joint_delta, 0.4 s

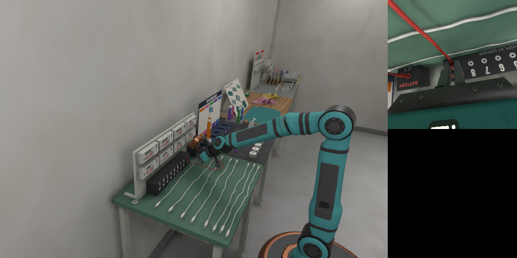R joints 23 0 122 37 13 -43, 715 -247 41, 71 -16 -68, 22 98 0, 9. Base. Camera 470 1011 795, 18 -90 -39, -97 -22 5

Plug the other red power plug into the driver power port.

R499504503584479422491 B500500500
